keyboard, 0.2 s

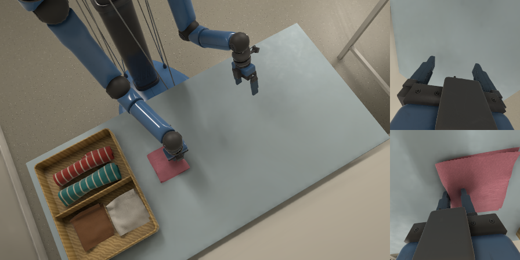R -135 1304 309, -1 100 -1, -87 -2 -48, 30. L 172 1175 582, 21 90 -37, -58 42 70, 94. Base. Camera 1318, -4 95 31, 100 4 0

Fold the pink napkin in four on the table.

R> z9
